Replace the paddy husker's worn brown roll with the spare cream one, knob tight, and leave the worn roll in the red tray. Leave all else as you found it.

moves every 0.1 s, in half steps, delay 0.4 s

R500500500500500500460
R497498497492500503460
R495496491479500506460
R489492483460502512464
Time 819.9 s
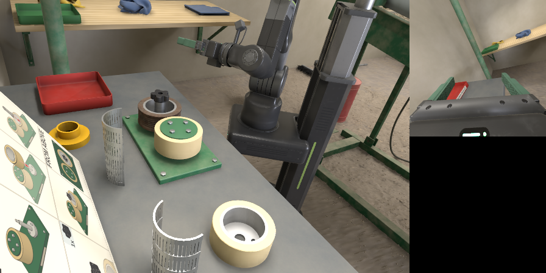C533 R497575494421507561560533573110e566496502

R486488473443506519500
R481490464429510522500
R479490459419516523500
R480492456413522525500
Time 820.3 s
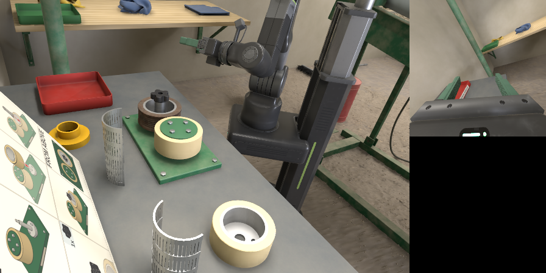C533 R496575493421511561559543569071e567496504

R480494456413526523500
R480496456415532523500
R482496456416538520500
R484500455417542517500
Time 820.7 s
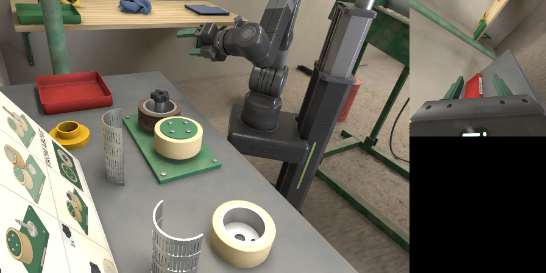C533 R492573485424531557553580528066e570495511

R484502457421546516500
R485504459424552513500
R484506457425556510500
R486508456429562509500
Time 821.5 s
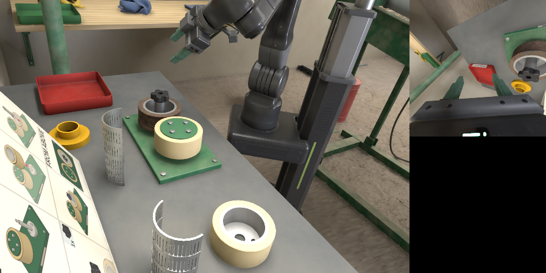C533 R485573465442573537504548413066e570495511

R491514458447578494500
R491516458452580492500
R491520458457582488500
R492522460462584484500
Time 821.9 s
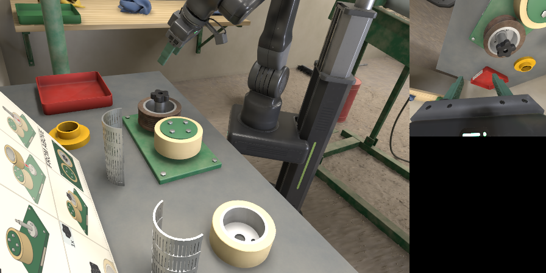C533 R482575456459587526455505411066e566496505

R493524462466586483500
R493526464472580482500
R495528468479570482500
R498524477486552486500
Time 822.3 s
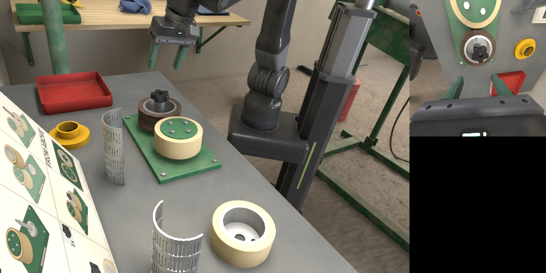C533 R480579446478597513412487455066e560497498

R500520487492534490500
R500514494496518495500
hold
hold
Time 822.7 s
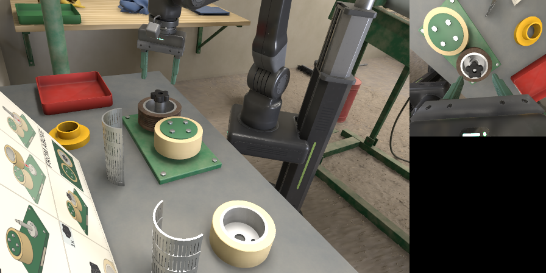C533 R479585438496600502401496511066e552499491

hold
hold
R501498504
hold
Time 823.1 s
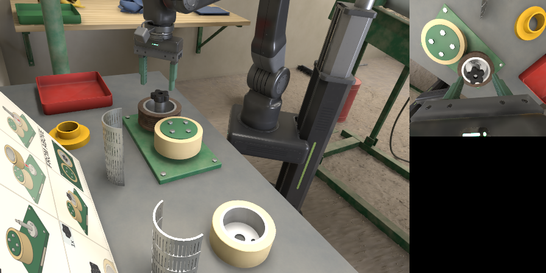C533 R478588437500600500403500523066e549500489

R501498504
R501498504
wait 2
R505508502500508500500
R508518504500516500500
R510530505500522500500
R510538505500524500500
R508534504500520500500
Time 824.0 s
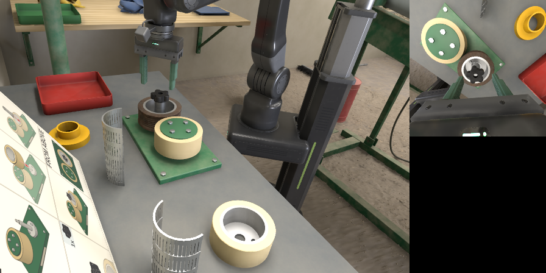C533 R479588437500600500403500523066e550499489

R506526504498512501460
R503514503498504501460
R503502503500500500460
R501498502
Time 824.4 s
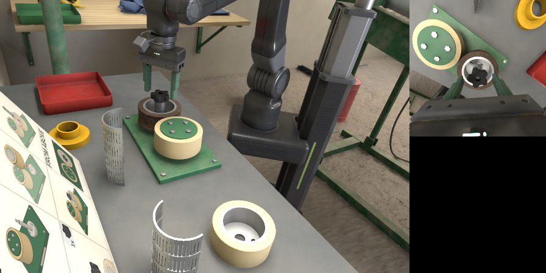C533 R481595438500600501408500538066e549500488

hold
hold
hold
R501498502500500500460
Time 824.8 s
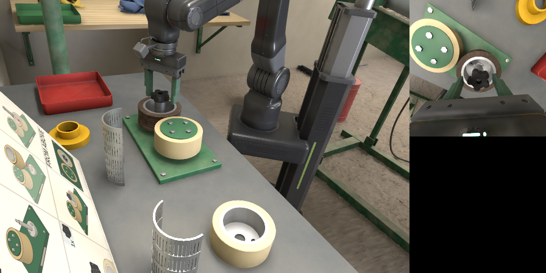C533 R481597438500600500409500541066e549500488

R503498501499500498490
R503498501499500498490
R503498501500498500490
R503498501500490500500
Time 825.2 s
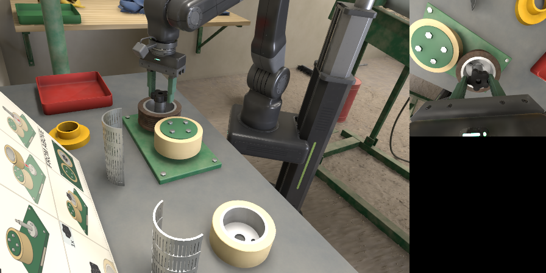C533 R481598438500600500409500541047e549500488

R503498501500476500500
R503498501499456498500
R503498501499438498500
R503498501499416498500
R503498501499400498500
R503498501499392498500
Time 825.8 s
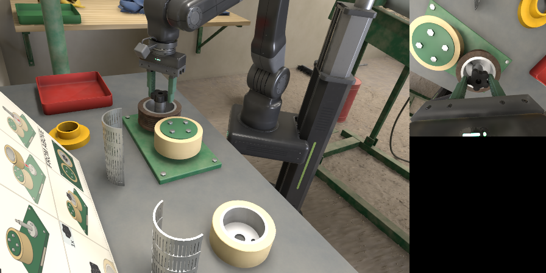C533 R481598438500600500406500534047e549500488

R503498501499388498500
R503498503499388498500
R503498503499388498500
R503498503499388498500
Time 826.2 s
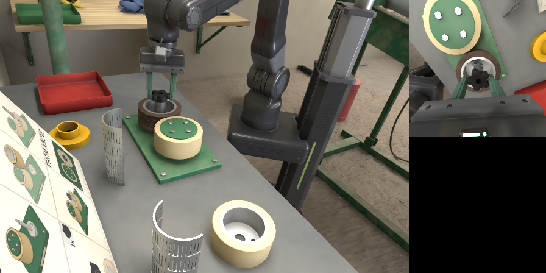C533 R481597439500600500403500476047e549500488

R505498502502388499500
R505498502502388499500
R505498502502388499500
R505498502502390499500
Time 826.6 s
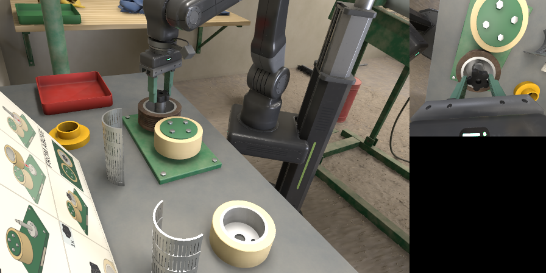C533 R480597439500600500451500413047e549500488

R506498504502390499500
R504498505502388499500
R504498505502388499500
R504498505502388499500
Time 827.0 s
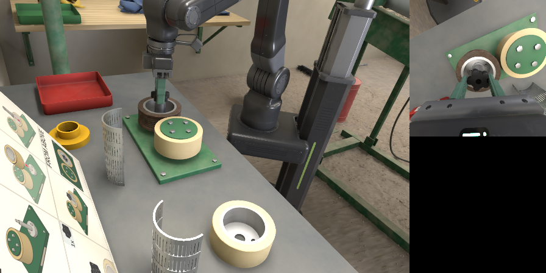C533 R480597438499600500530500405047e549500488

R504498505502388499500
R504498505503388501500
R504498505503388501500
R504498505503390501500
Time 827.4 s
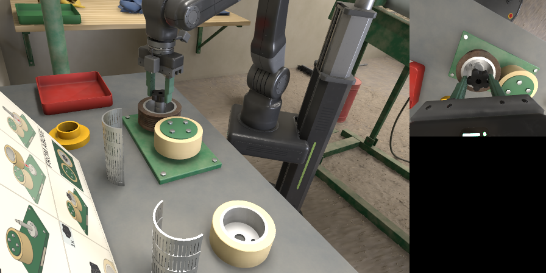C533 R480597438500600499590500457047e548500488

R504498505501390502500
R502498506501388502500
R502498506501392502500
R502498506501410502500
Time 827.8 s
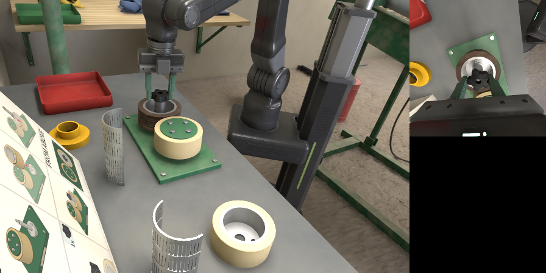C533 R480597437500600499593500537047e548500488

R501498504501434502500
R501498504501464502500
hold
hold
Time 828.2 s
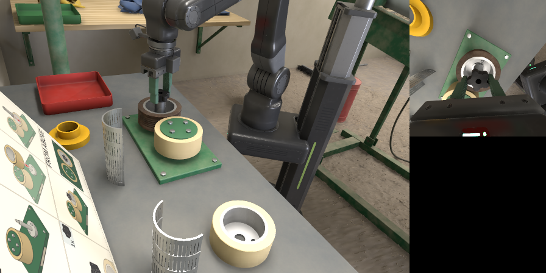C533 R481597437501600500538500592047e548500487

R499498504500500500516
hold
R499498503
hold
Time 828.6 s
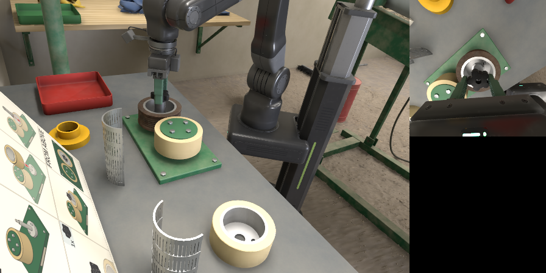C533 R481597438500600500509500600047e548500487

hold
hold
R501500502501506502500
R501500502501544502500
R501500502498584501500
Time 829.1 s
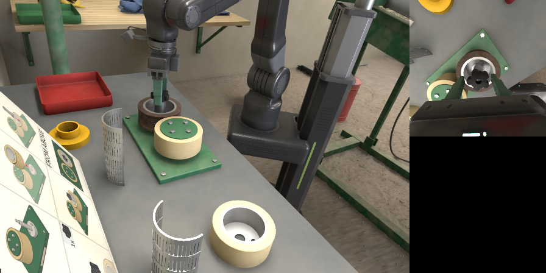C533 R480597438500600500509500600063e548500487

R499498503498604501500
R499498504500608500500
R499498504500608500500
R499500504500608500500
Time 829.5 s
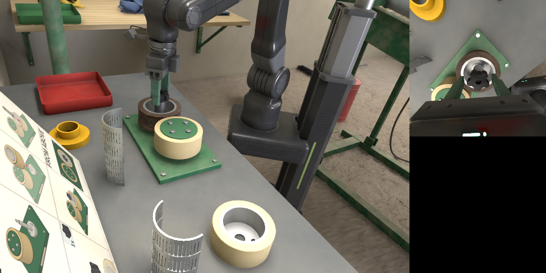C533 R480597438500600500530500595063e548500487

R501498504500608500500
R501498502500608500500
R501498502500608500500
R501500504500608500500
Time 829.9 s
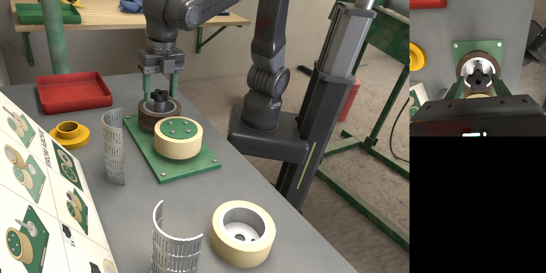C533 R480597438500600500589500545063e548500488

R501500504500608500500
R503498503500608500500
R503498503500606500500
R503498503500606500500
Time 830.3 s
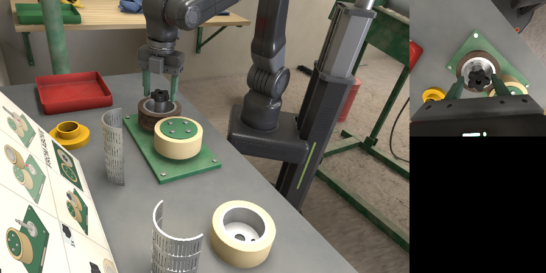C533 R480597438500600500594500467063e548500487

R503500503500608500500
R503500501498608501500
R503498501498608501500
R503498501500608500500
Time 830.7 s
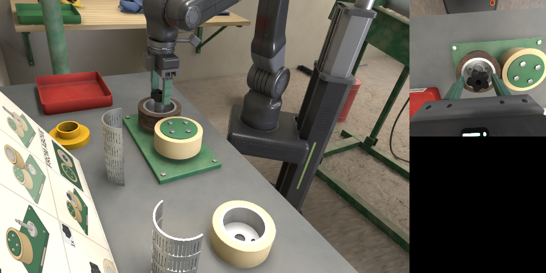C533 R480597438500600501542500409063e548500488

R503498501500608500500
R503500501500608500500
R501498502500608500500
R500498500500608500500
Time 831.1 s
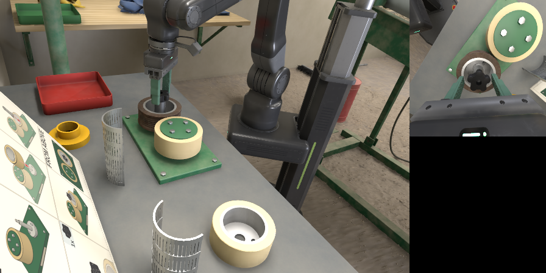C533 R481597439500600500464500407063e549500488

R502498499500608500500
R502500499500604500500
R501500502500586500500
R501498502500564500500
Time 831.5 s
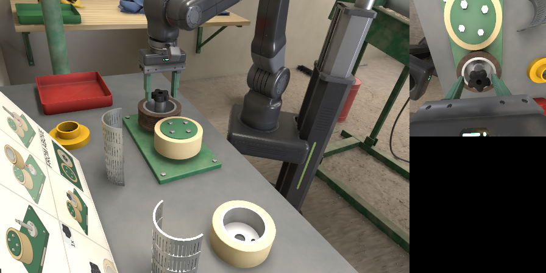C533 R481597438500600500408500461063e549500488

R501498502501534502500
hold
R501500502500502500500
R501498502500500500460
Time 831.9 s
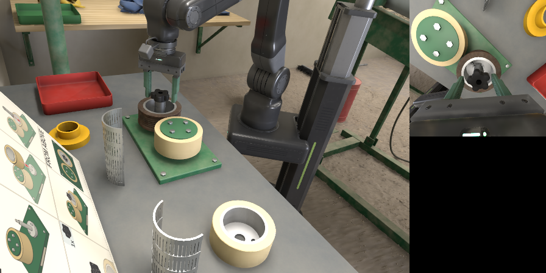C533 R481597438501600500404501529063e549500488

R501498502500500500460
R501498502500500500460
R501500502498500501460
R503500501498500501490
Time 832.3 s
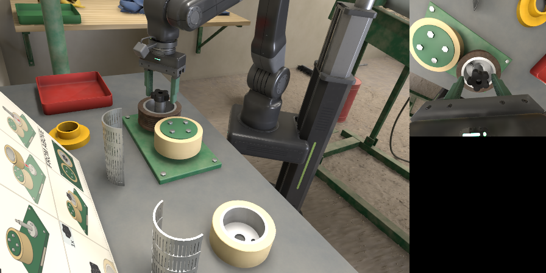C533 R481597438500600500408500539063e549500488

R503500501500500500490
R503500501500496500490
R503500501500476500500
R503500503500450500500
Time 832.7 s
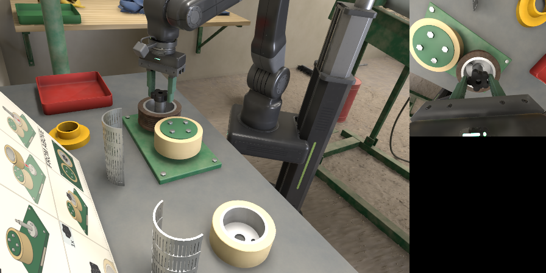C533 R481597438500600500408500539047e549500488

R503500503500422500500
R503500503500400500500
R501500504500388500500
R501500504500386500500
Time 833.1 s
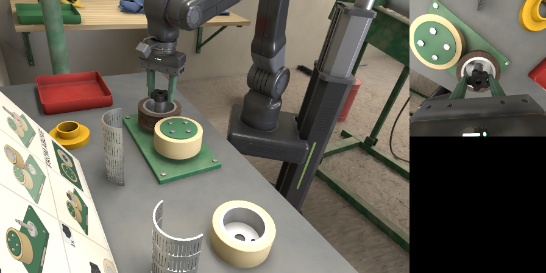C533 R481597438500600500404500528047e549500488

R501500504500386500500
R501500504500386500500
R501500504500386500500
R501500502500388500500
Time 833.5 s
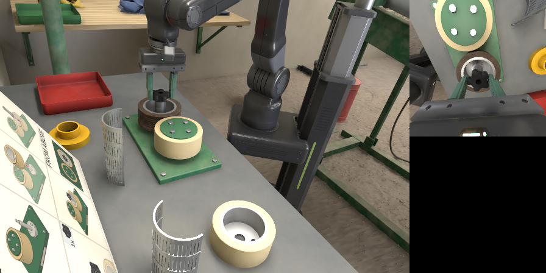C533 R481597438500600500410500456047e549500488

R501500502500388500500
R501500502500386500500
R503500501500386500500
R503500501500388500500
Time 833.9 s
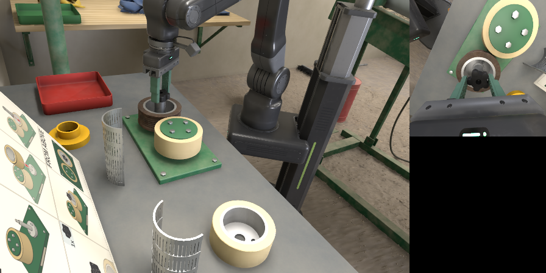C533 R480597438500600500473500404047e549500488

R503500501500388500500
R503500501500386500500
R503500501500386500500
R503500501500388500500
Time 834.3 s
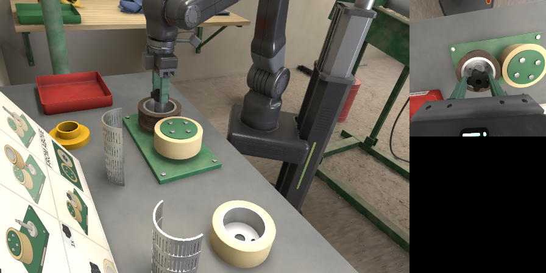C533 R480597438500600500554500416047e549500488

R503500501500388500500
R503500501500388500500
R503500501500386500500
R503500501500386500500
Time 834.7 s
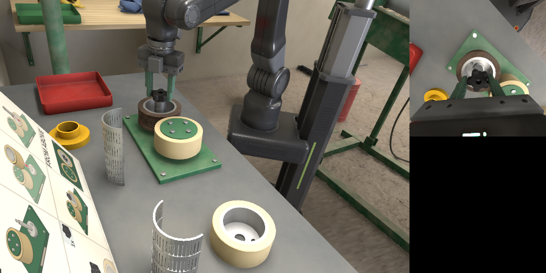C533 R480597438500600500599500483047e548500488

R503500501500388500500
R503500503500392500500
R503500503500410500500
R503500503500434500500
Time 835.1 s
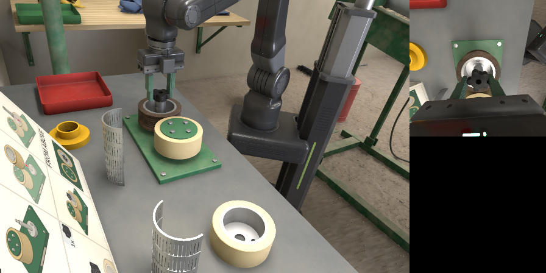C533 R480597438500600500578500562047e548500487

R503500503500464500500
hold
hold
R501498502500500500500
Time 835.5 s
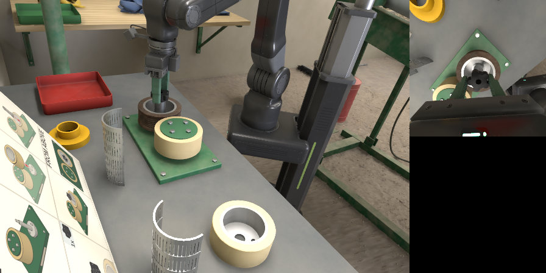C533 R480597438500600500518500598047e548500488

hold
hold
hold
R501498502500500500516
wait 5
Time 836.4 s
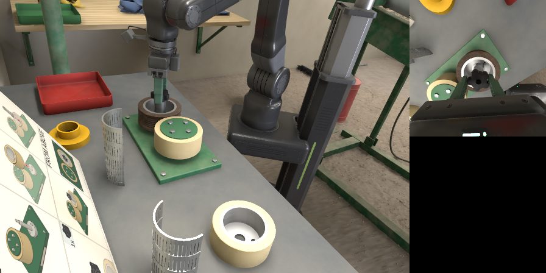C533 R480597438500600500507500600047e548500488

R501500502500504500500
R501500502500538500500
R501500504500580500500
R501500504500602500500
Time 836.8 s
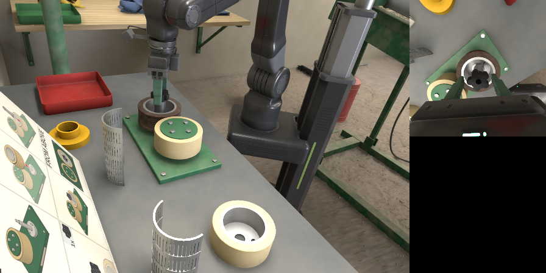C533 R480597438500600500507500600063e549500487

R499498503500606500500
R499498503500608500500
R501500504500608500500
R501500504501608502500
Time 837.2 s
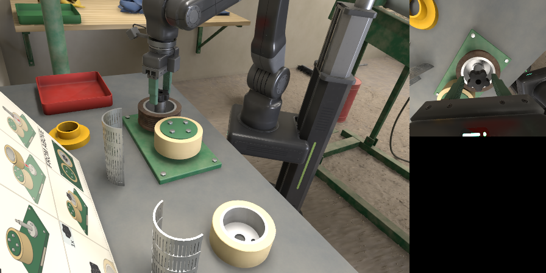C533 R480597438500600500545500589063e548500487

R501498504501608502500
R501498504500608500500
R501498504498608501500
R501500504500608500500
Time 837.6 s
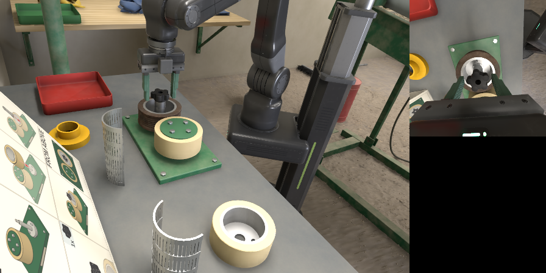C533 R480597438500600500595500530063e548500487

R501498504500608500500
R501498502500608500500
R503498503500608500500
R503500503500606500500
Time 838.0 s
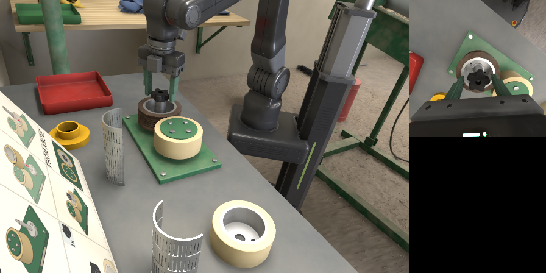C533 R480597438500600500588500452063e549500488

R503500501500606500500
R503498501498608501500
R503498501498608501500
R503498501500608500500
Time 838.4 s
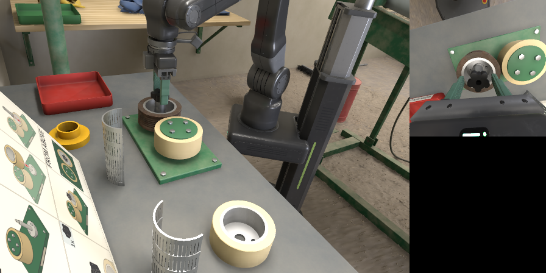C533 R481597439500600501527501404063e549500488

R503500501500608500500
R503500501500608500500
R503498501500608500500
R500498500500608500500
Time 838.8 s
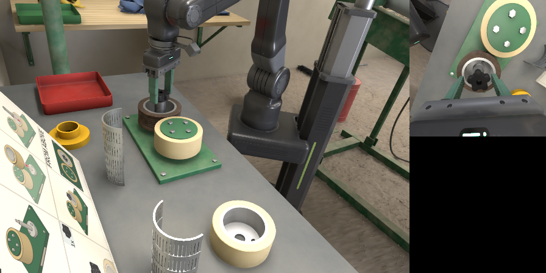C533 R481597439500600500449500414063e549500488

R500498500500606500500
R500500500500590500500
R500500500500568500500
R501498502500540500500
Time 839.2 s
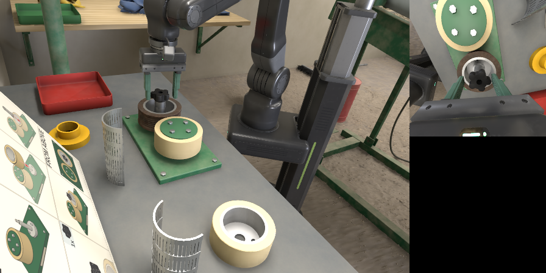C533 R481597438500600500403500477063e549500488

R501498502501516502500
hold
R503500501500500500460
R503498501500498500460
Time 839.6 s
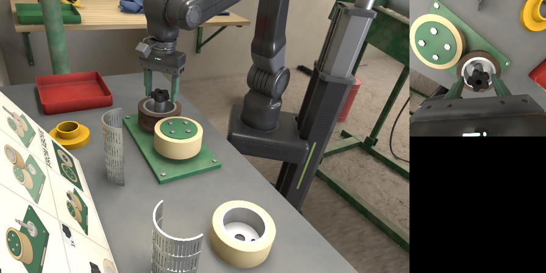C533 R481597438501600500407501536063e549500488

R501498502500498500460
hold
R503500501497500499490
R503500501497500499490
